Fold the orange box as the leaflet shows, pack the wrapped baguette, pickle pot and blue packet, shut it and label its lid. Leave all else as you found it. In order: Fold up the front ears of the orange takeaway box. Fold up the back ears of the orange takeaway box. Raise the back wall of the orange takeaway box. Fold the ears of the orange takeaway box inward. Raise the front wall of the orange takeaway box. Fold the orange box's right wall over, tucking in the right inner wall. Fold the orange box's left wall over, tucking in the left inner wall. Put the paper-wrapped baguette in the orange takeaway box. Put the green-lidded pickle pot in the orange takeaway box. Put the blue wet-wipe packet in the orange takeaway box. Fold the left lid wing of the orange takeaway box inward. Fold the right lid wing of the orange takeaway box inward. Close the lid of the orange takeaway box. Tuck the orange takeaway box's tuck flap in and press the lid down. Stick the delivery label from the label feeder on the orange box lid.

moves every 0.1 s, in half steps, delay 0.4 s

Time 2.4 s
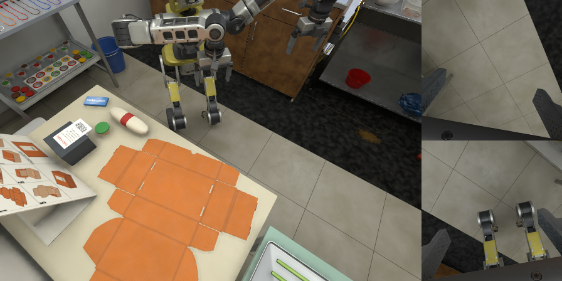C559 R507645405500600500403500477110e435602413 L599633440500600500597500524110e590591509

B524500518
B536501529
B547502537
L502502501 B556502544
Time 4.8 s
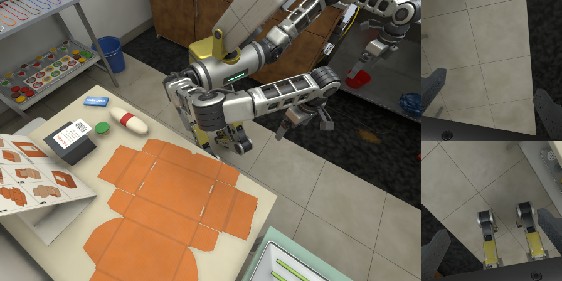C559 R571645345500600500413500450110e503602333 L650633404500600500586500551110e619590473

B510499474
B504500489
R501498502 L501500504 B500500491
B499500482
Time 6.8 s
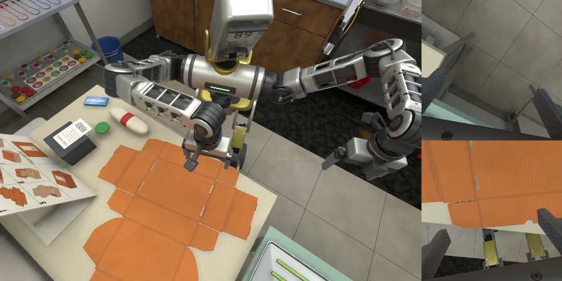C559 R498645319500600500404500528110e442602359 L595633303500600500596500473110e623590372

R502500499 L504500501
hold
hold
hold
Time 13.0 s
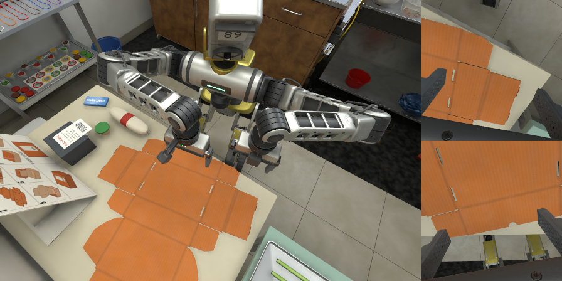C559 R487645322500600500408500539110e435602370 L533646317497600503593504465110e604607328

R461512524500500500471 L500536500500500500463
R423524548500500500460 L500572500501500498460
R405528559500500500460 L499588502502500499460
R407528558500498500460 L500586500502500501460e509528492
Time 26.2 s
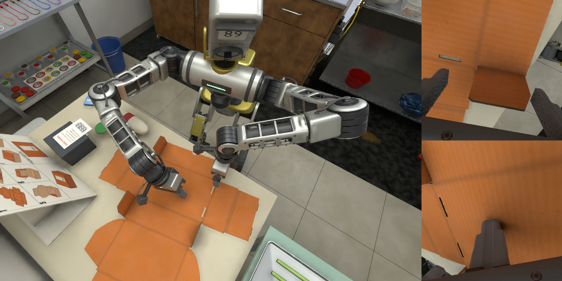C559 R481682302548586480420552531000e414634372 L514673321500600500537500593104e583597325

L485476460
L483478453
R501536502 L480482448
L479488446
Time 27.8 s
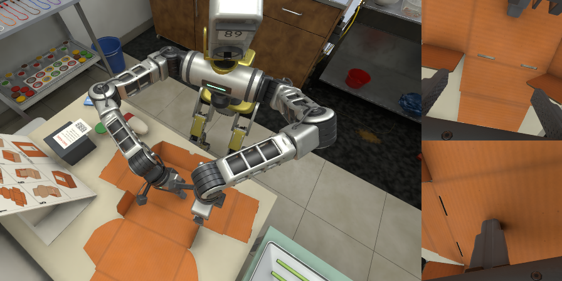C559 R481682301548586480420552531000e414634372 L500660287501600501537499593104e565601320

L501554498
L504536507
R501534502503498503500 L506518514
L506506516500500500497
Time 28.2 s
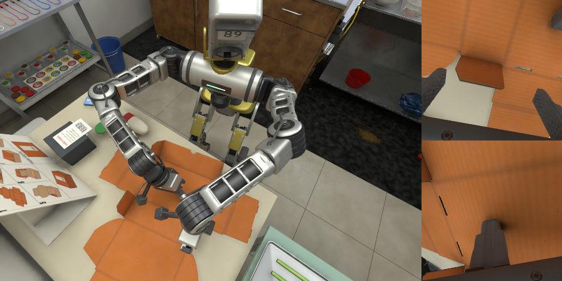C559 R481682301548586480420552531000e414634372 L494665273500600501537499593110e550610318

L506496521e513482506
L508490523507500498493
L508484530510500495500
L506482535512498495492
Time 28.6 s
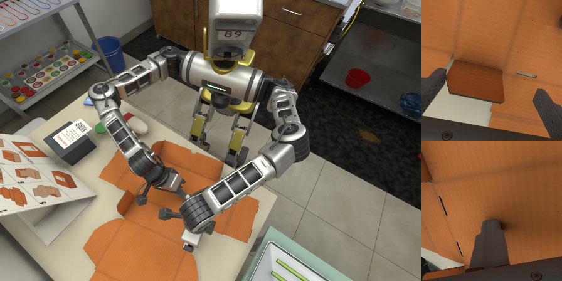C559 R481682301548586480420552531000e414634372 L495671274500600499537501593110e553612316

L506480543512498495500
L508484548512498493491
L509490555512498493500
L510498557514498496491
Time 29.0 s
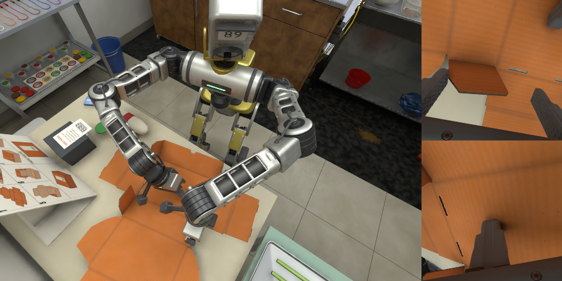C559 R481682302548586480420552531000e414634372 L496666278500600499536501593099e556608317

L511508560514498496500
L512518556514498496495
L511526545512498495500
L511528533510498495500
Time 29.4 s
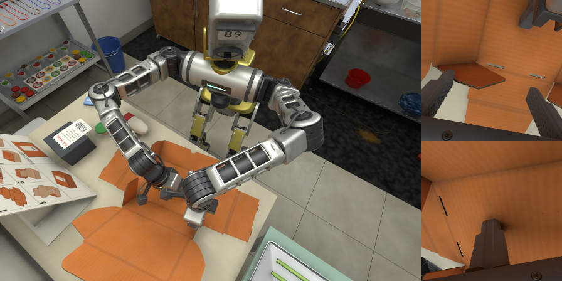C559 R481682302548586480420552531000e414634372 L497661287502600503534496594083e558603319

L507528519e502502499
L502528507507500498500e499504498
L500524500
hold
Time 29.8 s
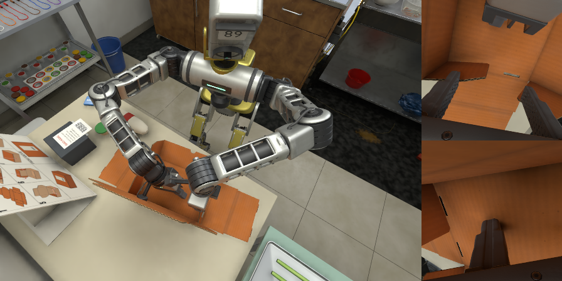C559 R481682302548586480420552531000e414634372 L499663297503600508532491594078e563602320

hold
R488494517508500509500
R477454535508502515500e488448519
R486432548501502517500
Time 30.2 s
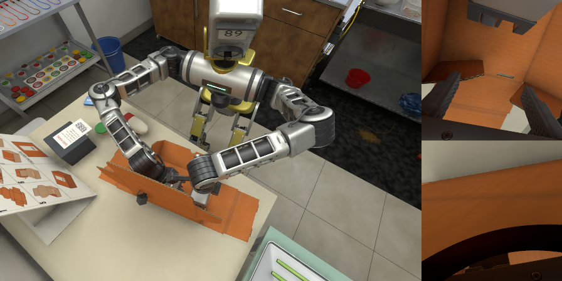C559 R481682302548586480420552531000e414634372 L500664300503600509531491594077e564601320

R510432551493502517500
R539458558485502516500
R561474562476502518500
R575482564471502519500
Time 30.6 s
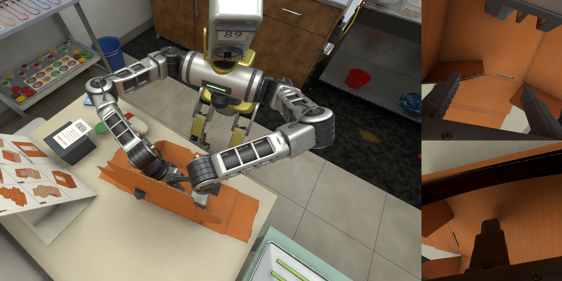C559 R479675306542589482417546533000e413630373 L499664299503600509531490594077e564601320

R578484565471502519500
R578484565472502517500
R577486565472502517500e573428486
R569500554475500515500e583438481
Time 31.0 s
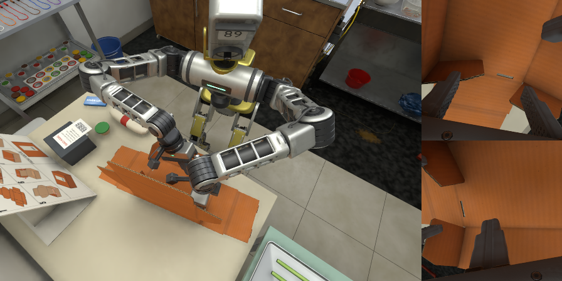C559 R488666320529590468412539528000e412617378 L499664299503600509531490594077e564601320

R561518541479500513500e585458475
R549544525488502507500
R537560509493502502500
R519552487496500501500
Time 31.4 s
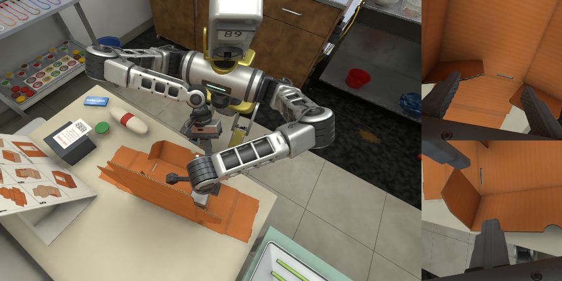C559 R505663334517584449408532521000e424603376 L499664299503600509531490594077e564601320

R502528467
R485508452498500499500
R476494447
R475490451
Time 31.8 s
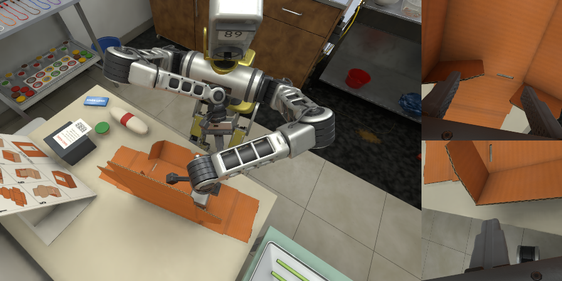C559 R514672338513580441406529519000e440598369 L499664299503600509532490594077e564601320

R481490459499500502500
R486492464
R488492469500500500500
R488492469
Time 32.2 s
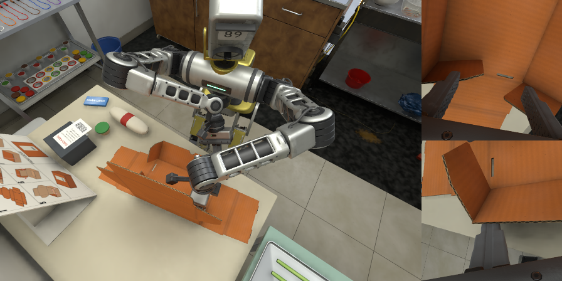C559 R511673329513579440406529518000e439602368 L499664299503600509532491594078e564601320

R488492471
R492494479
hold
hold
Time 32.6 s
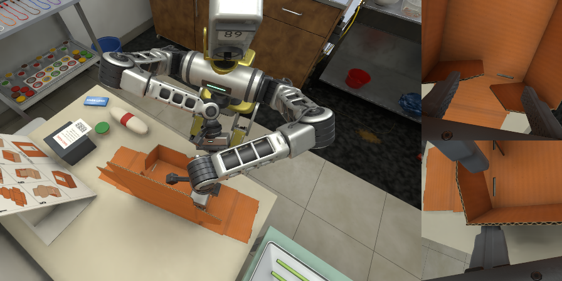C559 R509671323513579440406529518000e436602369 L499664299503600509532491594078e564601320

R497500495
L504520501507504496500
L509520498507516496500
L514520496507530496500
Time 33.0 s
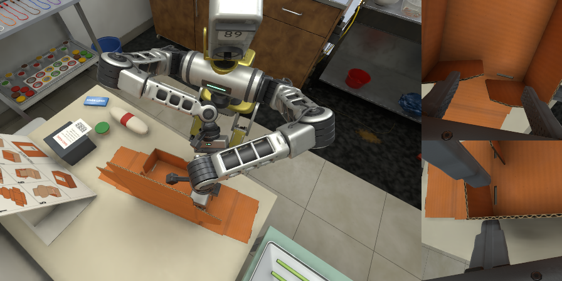C559 R508670320513579440406529518000e434603369 L499664299503600508532491594078e564601320

L516522496504536499500
L513524498499534502500
L508528500494522505500
L504530501492510506500
L503530505494504505500
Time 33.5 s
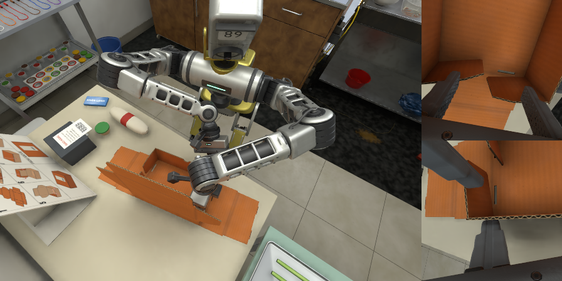C559 R507670320513579440406529518000e434603369 L501664298504600508541491591078e565601320

hold
hold
hold
hold
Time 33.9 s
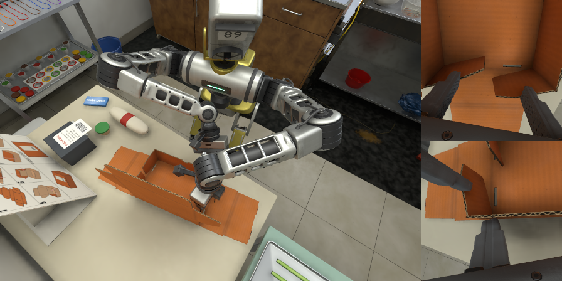C559 R507670319512579440406529518000e434603369 L502664297501600501555499583077e569601320

hold
hold
R502502499
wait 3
R477478522508502500500e478478525 L503530503
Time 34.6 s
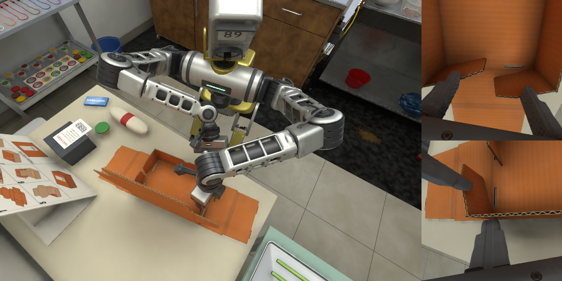C559 R507670319512579440406529518000e434603369 L502664297500600500556500583077e570601320

R450456548515506500500 L502530501
R424452552523506501500 L501530498
R409462546529506502500
R398468540532506503500 L501532498
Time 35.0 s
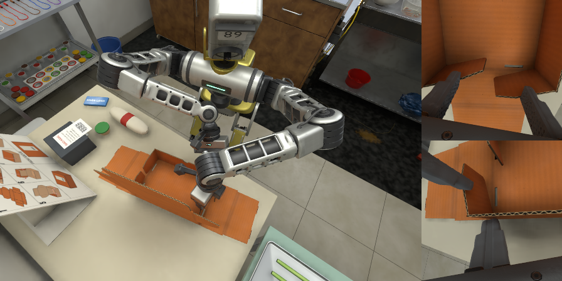C559 R507670320512579440406528518000e435603369 L502664297500600500556500583077e570601320

R397474538532506503500
R394480533529506502500
R391486530525504501500e441524566
R387494529524502503500e447526565
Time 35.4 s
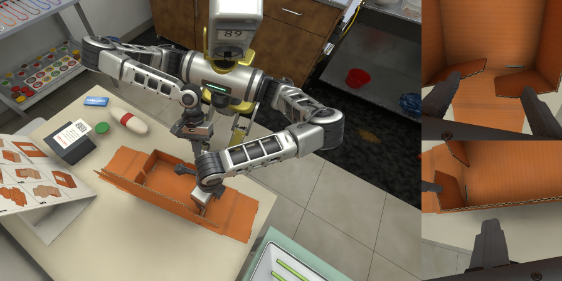C559 R491660331509588453407524527000e422599381 L502664297500600500556500583077e570601320

R386498524524502503500e455528560
R387504520524502503500e464528550
R387510516522502504500
R387516508519502506500
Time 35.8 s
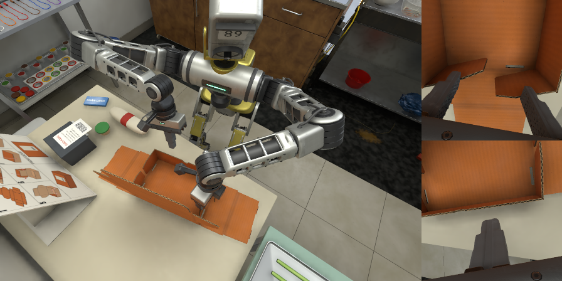C559 R468655338507595471407517534000e407603394 L502664297499600499556501583076e570601320

R389522500515502505500
R390530492513502504500
R391534488513502506500e488524513
R393540487513500506500e493518504
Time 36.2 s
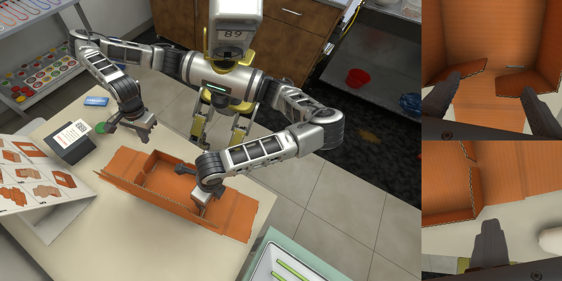C559 R445656343504599486408509537000e399609406 L502664297499600499556501583077e570601320

R400546485511500503500e494518498
R415562478
R434572476
R463550483501500502500
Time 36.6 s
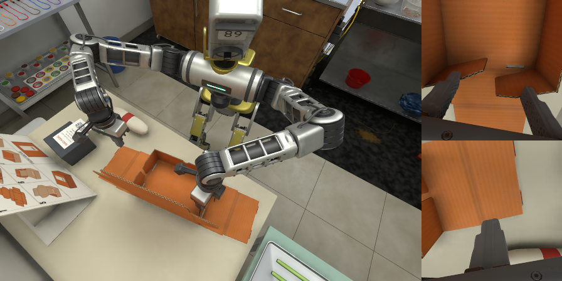C559 R422662342502600496408503539000e395616410 L502664297499600499556501583077e570601320

R488520492
hold
hold
hold
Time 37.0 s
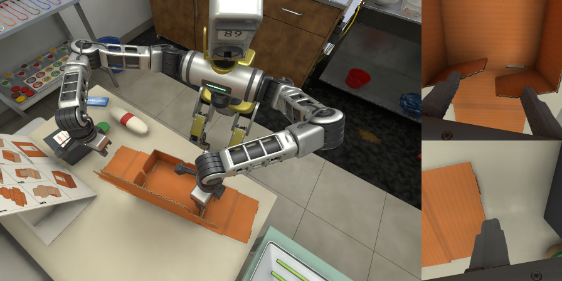C559 R405675338501600500408501539000e394621409 L502664297499600499556501583077e570601320

hold
R499502496
R500502494
R499502496500500500500
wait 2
